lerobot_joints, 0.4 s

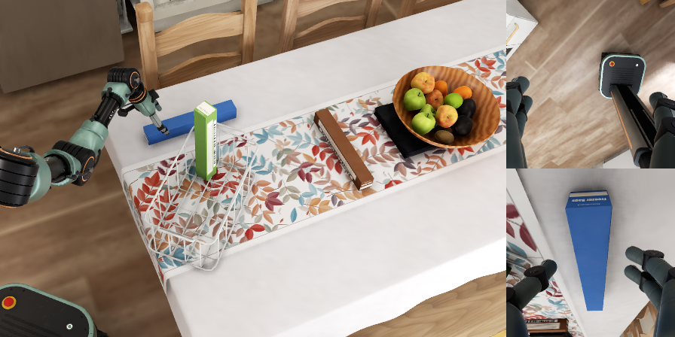R joints 36 -5 55 -21 -77 -41, 665 -256 75, 27 -28 -92, 71 71 -1, 75, tips 0 -46 145, 12 46 147, -12 46 147. L joints 13 121 139 -59 77 -49, 314 327 425, 0 0 -100, 0 -100 0, 126, tips 0 75 145, 12 -74 147, -12 -74 147. Torso joints 770. Camera -463 -894 1642, 56 16 -82, 35 -94 5
{"right_j1.pos": 36.5, "right_j2.pos": -5.0, "right_j3.pos": 55.5, "right_j4.pos": -21.4, "right_j5.pos": -77.1, "right_j6.pos": -40.6, "right_grip.pos": 60, "right_thumb_x.pos": 0.0, "right_thumb_y.pos": -46.4, "right_thumb_z.pos": 145.1, "right_index_x.pos": 11.5, "right_index_y.pos": 45.8, "right_index_z.pos": 146.7, "right_middle_x.pos": -11.5, "right_middle_y.pos": 45.9, "right_middle_z.pos": 146.5, "left_j1.pos": 13.0, "left_j2.pos": 121.3, "left_j3.pos": 138.7, "left_j4.pos": -58.9, "left_j5.pos": 76.5, "left_j6.pos": -48.7, "left_grip.pos": 100, "left_thumb_x.pos": 0.0, "left_thumb_y.pos": 75.1, "left_thumb_z.pos": 145.4, "left_index_x.pos": 11.5, "left_index_y.pos": -74.1, "left_index_z.pos": 146.5, "left_middle_x.pos": -11.5, "left_middle_y.pos": -74.1, "left_middle_z.pos": 146.5, "t1.pos": 770.1}

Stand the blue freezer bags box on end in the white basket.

{"right_j1.pos": 42.2, "right_j2.pos": -3.1, "right_j3.pos": 37.5, "right_j4.pos": -20.8, "right_j5.pos": -65.1, "right_j6.pos": -36.9, "right_grip.pos": 39, "right_thumb_x.pos": 0.0, "right_thumb_y.pos": -32.5, "right_thumb_z.pos": 144.6, "right_index_x.pos": 11.5, "right_index_y.pos": 32.9, "right_index_z.pos": 146.2, "right_middle_x.pos": -11.5, "right_middle_y.pos": 33.0, "right_middle_z.pos": 146.0, "left_j1.pos": 13.2, "left_j2.pos": 120.9, "left_j3.pos": 138.8, "left_j4.pos": -59.1, "left_j5.pos": 76.9, "left_j6.pos": -48.5, "left_grip.pos": 100, "left_thumb_x.pos": 0.0, "left_thumb_y.pos": 75.1, "left_thumb_z.pos": 145.4, "left_index_x.pos": 11.5, "left_index_y.pos": -74.1, "left_index_z.pos": 146.5, "left_middle_x.pos": -11.5, "left_middle_y.pos": -74.1, "left_middle_z.pos": 146.5, "t1.pos": 770.1}
